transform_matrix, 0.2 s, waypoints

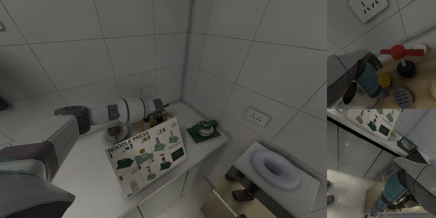R 244 -300 26, 0 -1 -100, 82 58 -1, 119, tips 21 -14 152, 30 130 154, 6 130 154. L 761 352 63, 0 0 -100, -49 -87 0, 76, tips 21 -10 153, 30 -106 155, 6 -106 155. Base. Head 18 38. Camera 109 27 754, 74 25 -62, 31 -95 0
right matrix: -0.579 0.815 -0.005 0.244 0.815 0.579 -0.005 -0.300 -0.001 -0.007 -1.000 0.026; gripper: 0.119; thumb: 0.021 -0.014 0.152; index: 0.030 0.130 0.154; middle: 0.006 0.130 0.154
left matrix: 0.870 -0.493 0.001 0.761 -0.493 -0.870 0.002 0.352 -0.001 -0.002 -1.000 0.063; gripper: 0.076; thumb: 0.021 -0.010 0.153; index: 0.030 -0.106 0.155; middle: 0.006 -0.106 0.155
base: 0.000 0.000 0.000
head: 0.319 0.670

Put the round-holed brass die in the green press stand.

right matrix: -0.579 0.815 -0.006 0.244 0.815 0.579 -0.005 -0.300 -0.001 -0.007 -1.000 0.025; middle: 0.006 0.130 0.155
left matrix: 0.870 -0.494 0.000 0.760 -0.494 -0.870 0.003 0.352 -0.001 -0.002 -1.000 0.058; gripper: 0.070; thumb: 0.021 -0.014 0.153; index: 0.030 -0.103 0.155; middle: 0.006 -0.103 0.155
